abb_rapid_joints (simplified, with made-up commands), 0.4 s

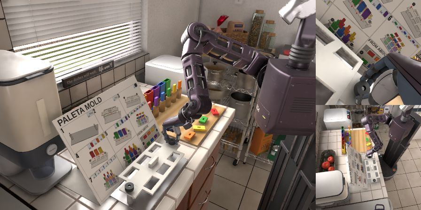R joints 115 5 -133 121 66 -72 147, 434 -17 77, 0 1 -100, 89 -46 -1, 22, tips 11 12 105, 20 46 106, 5 46 105, -8 34 55, -18 33 49. Torso joints 728. Base. Camera 472 739 643, 2 -88 -48, -100 -4 3
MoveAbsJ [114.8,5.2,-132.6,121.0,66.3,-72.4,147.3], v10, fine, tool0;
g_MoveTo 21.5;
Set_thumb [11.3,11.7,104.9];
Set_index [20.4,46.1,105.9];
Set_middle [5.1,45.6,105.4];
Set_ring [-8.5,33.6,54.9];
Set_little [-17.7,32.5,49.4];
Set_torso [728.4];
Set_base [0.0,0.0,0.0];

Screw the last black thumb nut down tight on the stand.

MoveAbsJ [114.5,4.9,-132.3,120.0,67.6,-73.1,148.1], v10, fine, tool0;
g_MoveTo 2.0;
Set_thumb [17.4,47.5,93.5];
Set_index [15.9,29.9,98.8];
Set_middle [4.0,33.0,97.8];
Set_ring [-8.4,33.6,50.8];
Set_little [-16.7,32.5,45.9];
Set_base [0.0,0.1,0.0];
